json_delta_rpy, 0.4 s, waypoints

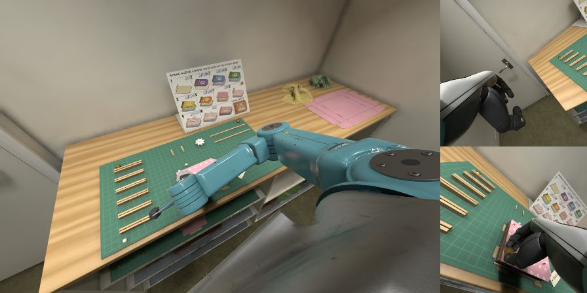R 392 -110 58, 1 0 -100, 93 -37 1, 12, tips 14 32 124, 24 59 125, 6 60 125. L 362 417 407, 0 0 -100, -100 0 0, 13, tips 17 -27 107, 17 -67 108, 6 -44 74. Base. Head -37 47. Camera 122 -48 570, 54 -41 -73, -60 -80 0

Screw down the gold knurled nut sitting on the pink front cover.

{"right": {"position": {"x": 0.4, "y": 0.2, "z": 1.4}, "rotation": {"roll": -0.1, "pitch": 0.0, "yaw": 21.2}, "grip": 0.16, "thumb": {"thumb_x": 0.0, "thumb_y": -1.4, "thumb_z": 0.1}, "index": {"index_x": 0.5, "index_y": 1.9, "index_z": 0.2}, "middle": {"middle_x": 0.0, "middle_y": 1.4, "middle_z": 0.0}}, "left": {"position": {"x": -0.5, "y": -0.1, "z": 0.2}, "rotation": {"roll": -0.1, "pitch": 0.1, "yaw": -0.2}, "thumb": {"thumb_x": -0.1, "thumb_y": -0.1, "thumb_z": 0.0}, "index": {"index_x": 0.9, "index_y": 0.3, "index_z": 0.0}, "middle": {"middle_x": 0.0, "middle_y": -0.1, "middle_z": 0.2}}, "base": {"forward": 0.0, "left": -0.6, "turn_left": 0.0}}
